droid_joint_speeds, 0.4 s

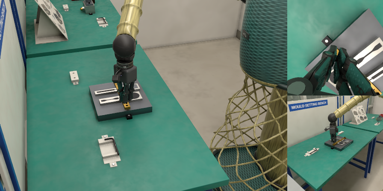R joints 109 9 57 90 -69 -62 -146, 742 116 86, 0 -1 -100, 59 -81 0, 6. Torso joints 687. Camera 873 1239 852, -15 -82 -56, -98 18 0

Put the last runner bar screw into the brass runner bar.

[-0.02, 0.00, -0.02, 0.00, -0.02, 0.05, 0.01, 1.00, 0.000]
